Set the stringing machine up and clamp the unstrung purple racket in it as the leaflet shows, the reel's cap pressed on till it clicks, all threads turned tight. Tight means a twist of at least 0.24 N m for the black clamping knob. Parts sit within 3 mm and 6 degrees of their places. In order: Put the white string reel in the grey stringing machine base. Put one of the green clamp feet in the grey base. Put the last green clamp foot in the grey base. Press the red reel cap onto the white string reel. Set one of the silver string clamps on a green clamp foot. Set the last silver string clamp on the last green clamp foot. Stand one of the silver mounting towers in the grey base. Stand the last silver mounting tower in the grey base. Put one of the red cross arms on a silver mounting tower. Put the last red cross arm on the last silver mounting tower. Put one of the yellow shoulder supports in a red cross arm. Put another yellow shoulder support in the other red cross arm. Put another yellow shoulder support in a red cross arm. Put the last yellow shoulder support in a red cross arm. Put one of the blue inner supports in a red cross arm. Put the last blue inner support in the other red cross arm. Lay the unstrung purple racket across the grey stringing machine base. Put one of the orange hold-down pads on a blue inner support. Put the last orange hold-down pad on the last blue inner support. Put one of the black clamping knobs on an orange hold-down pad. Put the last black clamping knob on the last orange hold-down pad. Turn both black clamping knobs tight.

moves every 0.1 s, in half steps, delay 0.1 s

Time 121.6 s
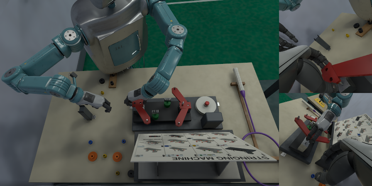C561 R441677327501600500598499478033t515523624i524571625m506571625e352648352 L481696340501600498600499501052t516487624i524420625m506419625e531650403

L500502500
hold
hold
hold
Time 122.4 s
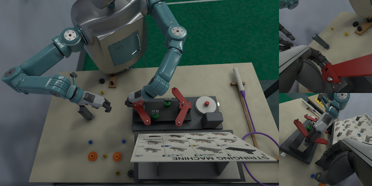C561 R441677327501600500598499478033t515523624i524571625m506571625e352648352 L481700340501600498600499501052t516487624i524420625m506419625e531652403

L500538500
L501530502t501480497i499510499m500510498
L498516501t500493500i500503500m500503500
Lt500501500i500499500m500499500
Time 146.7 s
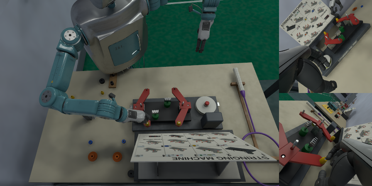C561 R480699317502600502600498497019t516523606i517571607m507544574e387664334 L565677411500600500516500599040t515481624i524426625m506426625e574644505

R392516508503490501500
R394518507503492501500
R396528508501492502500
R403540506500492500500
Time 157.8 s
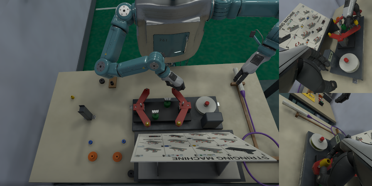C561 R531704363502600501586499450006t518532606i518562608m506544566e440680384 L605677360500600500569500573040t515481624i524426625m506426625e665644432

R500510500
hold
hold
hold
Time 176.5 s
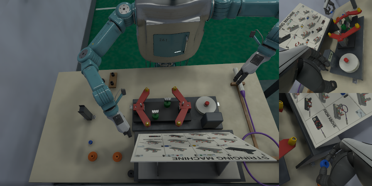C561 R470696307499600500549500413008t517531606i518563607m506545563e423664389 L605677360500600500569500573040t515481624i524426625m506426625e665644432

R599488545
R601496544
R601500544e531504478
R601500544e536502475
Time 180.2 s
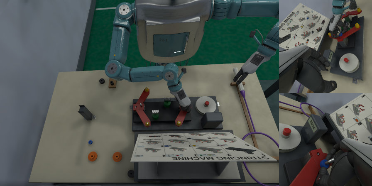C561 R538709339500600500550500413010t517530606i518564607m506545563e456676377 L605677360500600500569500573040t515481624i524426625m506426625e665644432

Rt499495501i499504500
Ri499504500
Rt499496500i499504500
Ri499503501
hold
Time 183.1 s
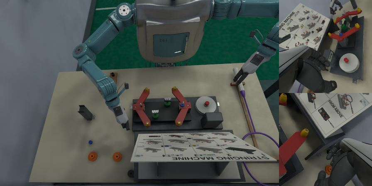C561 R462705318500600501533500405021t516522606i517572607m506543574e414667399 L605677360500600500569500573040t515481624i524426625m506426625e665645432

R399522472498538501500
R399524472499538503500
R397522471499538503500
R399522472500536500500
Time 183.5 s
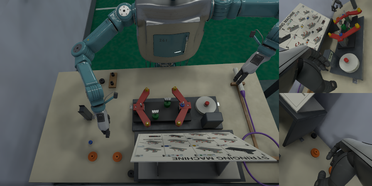C561 R441709311500600501505501400021t516522606i517572607m506543574e411667402 L605677360500600500569500573040t515481624i524426625m506426625e665645432

R399522472500536500500
R402530472498538501500e507498492
R406540475498538501500
R419556479498536501500
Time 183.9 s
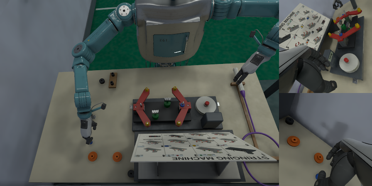C561 R420715305501600500478501402021t516522606i517572607m506543574e412668401 L605677360500600500569500573040t515481624i524426625m506426625e665644432

R442574482499536503500
R464582488499532503500
R483578494498528501500
R495556498498520501500
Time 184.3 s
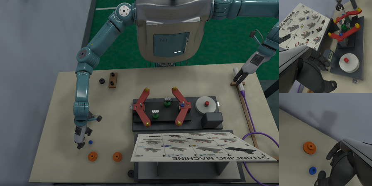C561 R408730302500600500455501411021t516522606i517572607m506543574e417672397 L605677360500600500569500573040t515481624i524426625m506426625e665644432

R500526500
R502506499
hold
hold
R500522500t500503500i500498500
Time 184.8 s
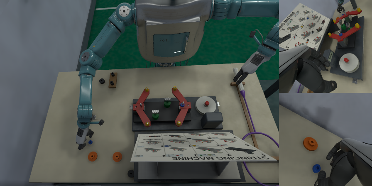C561 R408735302500600500450500414021t516522606i517572607m506543574e420675396 L605677360500600500569500573040t515481624i524426625m506426625e665644432

R500542500t500502500i500499500
R502546499t500504499i500497499m500500498
R502536499t500499500i500500501m500501500
R500520500t500501500i500498500m500500499
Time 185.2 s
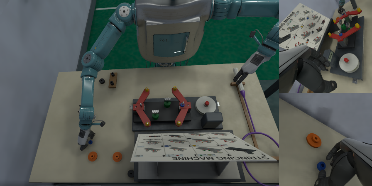C561 R408742302500600500450500413018t516524606i517571607m506543574e423677395 L605677360500600500569500573040t515481624i524426625m506426625e665644432

Ri500499501m500500501
Ri500498500
Rt501503499i501496499m500500498
Rt501505498i501495498m500500497
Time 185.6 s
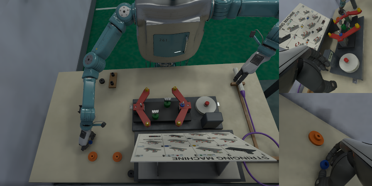C561 R408744302500600500450500413016t516525606i517569607m506544574e424678394 L605677360500600500569500573040t515481624i524426625m506426625e665644432

Ri501495498m500500497
Rt500504499i500496499m500500497
Rt500498502i499500502m500500503
Ri500502502
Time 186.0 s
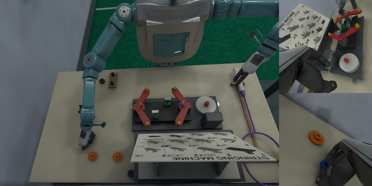C561 R408745302500600500450500413009t517529605i518564606m506544570e424679394 L605677360500600500569500573040t515481624i524426625m506426625e665644432

Rt500499500i500499500m500500502
Rt501505499i501495499m500500497
Rt501506498i501494498
Rm500500497
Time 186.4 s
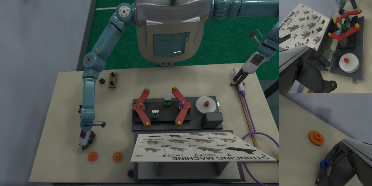C561 R408745302500600500450500413009t517529606i518563607m506544571e424678394 L605677360500600500569500573040t515481624i524426625m506426625e665644432

Rt500505499i500496499m500500497
Rm500500497
Ri501495499m500500497
Rt500505498i501494498m500500497
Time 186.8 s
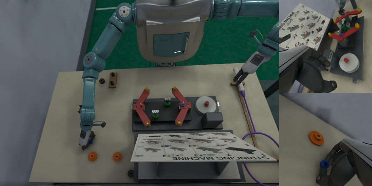C561 R408744302500600500450500413007t518531606i518563607m506544567e424678394 L605677360500600500569500573040t515481624i524426625m506426625e665644432

R505484502502496499500m500500497
R516452507502490499500
R538432518500482500500m500501498
R566434532500476500500e450474542
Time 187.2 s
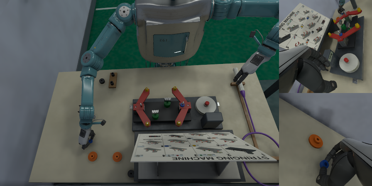C561 R410738303500600500454500411007t518531606i518562608m506544564e421677396 L605677360500600500569500573040t515481624i524426625m506426625e665644432

R585442542500472500500
R592446545502470499500
R594448546502470499500
R593448544502470499500
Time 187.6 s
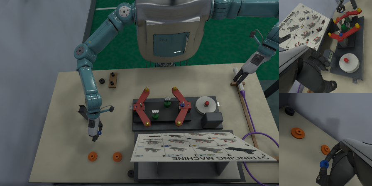C561 R428726312499600500473499404008t518531606i518563608m506545563e412673404 L605677360500600500569500573040t515481624i524426625m506426625e665644432

R593448544502470499500
R593448544501470497500
R596448545501470497500
R594446546502472499500e500484491
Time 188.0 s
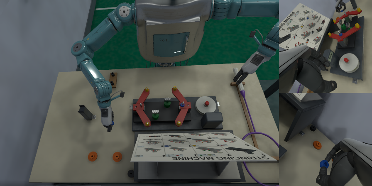C561 R447715321500600499494499400008t518531606i518563608m506545563e409670407 L605677360500600500569500573040t515481624i524426625m506426625e665644432

R593446544502472499500e503484485
R595448543502470499500
R594448541502470499500
R590448541502472499500
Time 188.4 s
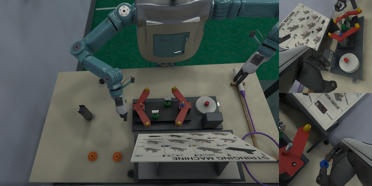C561 R467704331500600500515500401008t518531606i518563608m506545563e409667405 L605677360500600500569500573040t515481624i524426625m506426625e665644432

R582454539502474499500
R571460533500476500500
R549472523500484500500
R523488512
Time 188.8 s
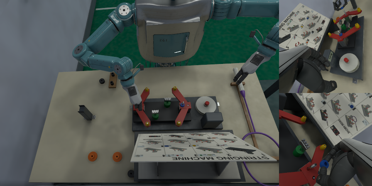C561 R483694338500600499532500405008t518531606i518563608m506545563e414666398 L605677360500600500569500573040t515481624i524426625m506426625e665644432

hold
hold
R499500498
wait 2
R500512500
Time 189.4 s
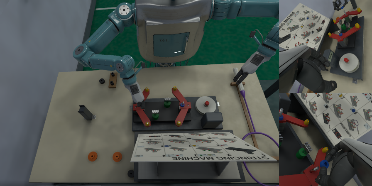C561 R484694339500600500534500406008t518531606i518563608m506545563e415666397 L605677360500600500569500573040t515481624i524426625m506426625e665644432

R500522500
R498524501
R498520501
R500514500
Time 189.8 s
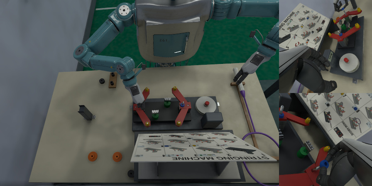C561 R484697339500600500534500406008t518531606i518563608m506545563e415667398 L605677360500600500569500573040t515481624i524426625m506426625e665644432

R502512499
R500510500
R500510500
hold
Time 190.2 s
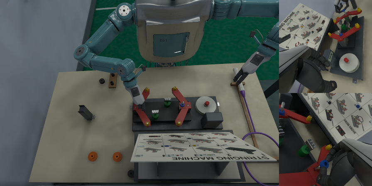C561 R484700339500600500534500406008t518531606i518563608m506545563e415669398 L605677360500600500569500573040t515481624i524426625m506426625e665644432

hold
R500500500i502493497
hold
hold
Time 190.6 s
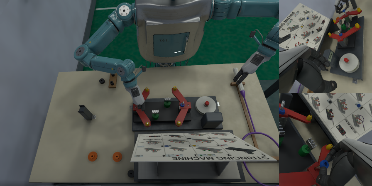C561 R484701339500600500533500406008t518531606i518563608m506545563e415669399 L605677360500600500569500573040t515481624i524426625m506426625e665644432

R500520500
R500538500
R500544500e496508509
R500538500t500503499i500495498e496508509
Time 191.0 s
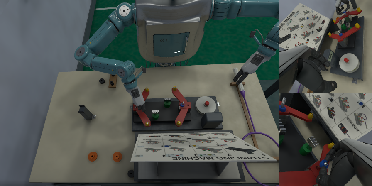C561 R484704339500600500534500406008t518531606i519562608m506545563e414671400 L605677360500600500569500573040t515481624i524426625m506426625e665644432

R500522500t500501499i500498499
Rt500499500i500501500
Rt500498500
Rt500497500i500502500
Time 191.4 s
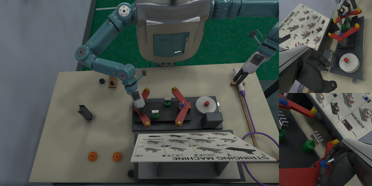C561 R484709339500600500534500406009t518530606i519563608m506545563e414672401 L605677360500600500569500573040t515481624i524426625m506426625e665644432

Rt500497500i500503500
Rt500496500i500505500
Ri500505501
Ri500505501
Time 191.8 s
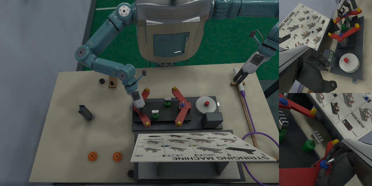C561 R484709339500600500533500406014t518526606i519566607m506545563e414672401 L605677360500600500569500573040t515481624i524426625m506426625e665644432

Rt499499500
Rt499500500
Ri499502501
hold
Ri499501501
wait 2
R496472497500496500500t500496500i499505501m500499505 L519522505507512501500
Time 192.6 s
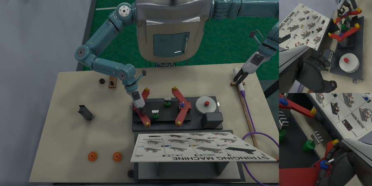C561 R484709339500600500534500406017t517525606i518569608m506545563e414672401 L605677360500600500569500573040t515481624i524426625m506426625e665644432

R488442495500490500500i498506501m500500506 L539544508514526501500
R467428491500484500500t500497500i499503500m500500506 L550556511517532502500
R446430489500480500500i500500499m500500506 L551558513517532502500
R433434503500478500500i500498499m500499505 L549558514518532504500
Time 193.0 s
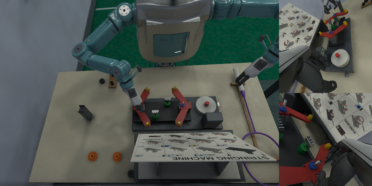C561 R480698338500600500541500409023t517521606i517574608m506544569e412667401 L613686362500600510581495559040t515481624i524426625m506426625e665646433

R430440523500478500500 L551558513518532504500
R436448545500478500500m500500502 L551558513518532504500
R442452560502478499500 L550558511517532506500
R449458568502478499500 L548558512518532508500
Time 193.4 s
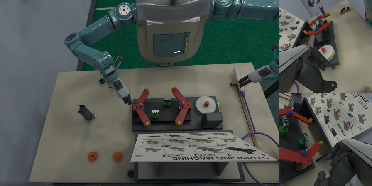C561 R466686344500600499556499417022t517521606i517573608m506543574e403659411 L623698365500597523592492538040t515481624i524426625m506426625e664648430

R453462568502480499500 L545562511518532508500
R461470561503484501500 L539566508518532508500
R470476549503486501500 L531570506517532509500
R483488528 L520570503517530509500e472526438
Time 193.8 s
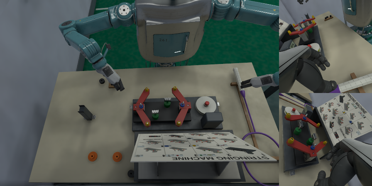C561 R456678357500600500566500425022t517521606i517572608m506544574e397651427 L632712368499593536599495515040t515481624i524426625m506426625e662651421

R494496510 L510564501514526508500e470526439
L503540498509516504500
R500502500500500500500
L500500500500500500500
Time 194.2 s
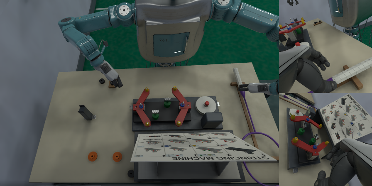C561 R455677360500600500568500427022t517521606i517572608m506544574e396649431 L634722369500590544600500499040t515481624i524426625m506426625e656657410

hold
L500500500
hold
L499502503
L501514513
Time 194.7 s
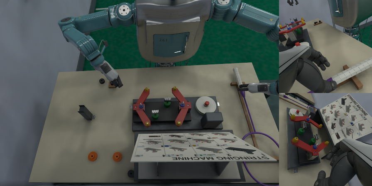C561 R455677360500600500568500427022t517521606i517572608m506544574e396649431 L634722369500590543600500499040t515481624i524426625m506426625e656657410

L500526525
L502536524
L502540515
L500536504
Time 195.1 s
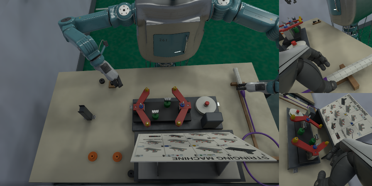C561 R455677360500600500568500427022t517521606i517572608m506544574e396649431 L635727373500590544600500499040t515481624i524426625m506426625e657658412

L498528501
L498516501
hold
L500500500
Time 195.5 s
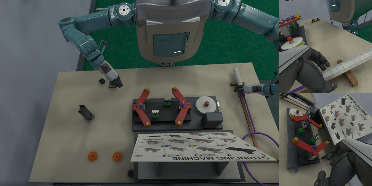C561 R455677360500600500568500427022t517521606i517572608m506544574e396649431 L634733373500590544600500499040t515481624i524426625m506426625e656660411

Lt500497500i500503500m500503500
Lt500491500i500509500m500509500
Lt500488500i500512500m500512500
Lt500489500i500513500m500512500
Lt500490500i500506500m500506500
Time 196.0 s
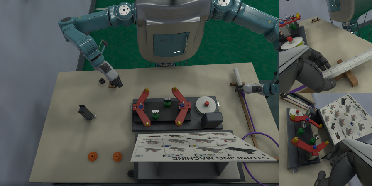C561 R455677360500600500568500427022t517521606i517572608m506544574e396649431 L634733373500590543600500499026t515474624i524433626m507433626e656660411

Lt500495498i499503498m500502498
Lt501484494i498508496m499507495
Lt503474489i498513494m499512493
Lt503472489i498514495m499513494
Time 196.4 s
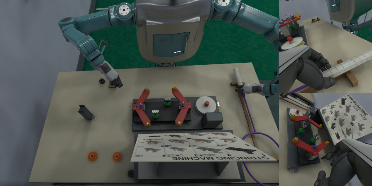C561 R455677360500600500568500427022t517521606i517572608m506544574e396649431 L634733373500590544600500499022t515472624i524436625m507436625e656660411

Lt503472489i498515495m499514494
Lt503473490
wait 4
L499500498
hold
hold
L499480498496500500500
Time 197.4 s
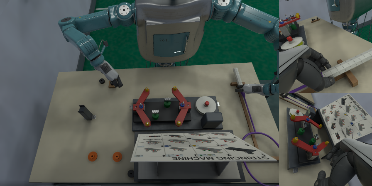C561 R455677360500600500568500427022t517521606i517572608m506544574e396649431 L634733373500590544600500499020t516471624i524437625m506436625e656660411

L499458498491500500500
L500440500488500500500
L500436500488500500500
L500438500488500500500
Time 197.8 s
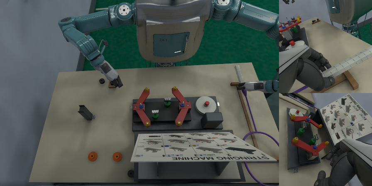C561 R455677360500600500568500427022t517521606i517572608m506544574e396649431 L634726373501592539600500499020t516471624i524437625m506436625e659657416

L501448502489500501500
L501468502
hold
hold
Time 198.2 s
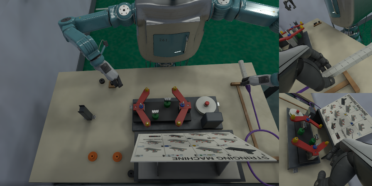C561 R455677360500600500568500427022t517521606i517572608m506544574e396649431 L634716373500594533600500499020t515471624i524437625m506436625e662653421

hold
hold
R472480500500488500500 L500478500496500500500
R444462499500476500500 L500452500495500498500
R425448501500468500500 L496430500493498499500
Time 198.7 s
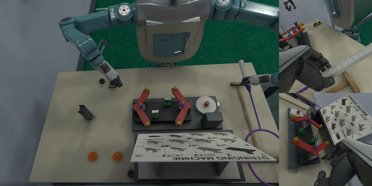C561 R453676360500600500570500429022t517521606i517572608m506544574e395649432 L634714373500594533600500499020t515471624i524437625m506436626e662653422

R419444502500466500500 L489420501493496499500
R418444500500464500500 L479412500493492499500
R422446500501466502500 L468410500496486500500
R431452500501470502500 L452424500498478501500
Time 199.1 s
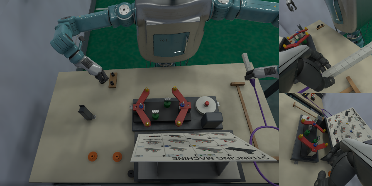C561 R437665360501600499585499448022t517521606i517572608m506544574e396647431 L632698373500596529600499502020t515471624i524437625m506436626e663649426

R444462499503476501500 L440444499498474501500
R468480500503484501500 L436468499498472501500
R488494500501494502500 L434486500498472501500
L434496500498472501500
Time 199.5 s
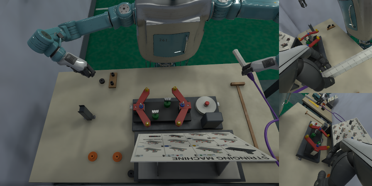C561 R425657360501600500593499464022t517521606i517572608m506544574e398648423 L620686373496596527598499520020t515471624i524437625m506436625e664647429

L433500499500470500500
R500500500 L432500497501470502500
L432500493499472503500
L429500487498472501500e498494485
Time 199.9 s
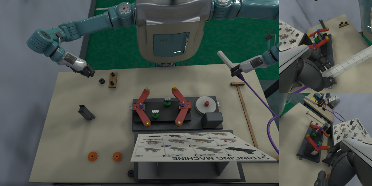C561 R425657360500600500593500464022t517521606i517572608m506544574e398648423 L606685373490596526592499540020t515471624i524437625m506436625e664647430

L426500482498472501500e494490473
R500500500e498496505 L422498475498472501500
L421500473498472501500
L417500478498470501500
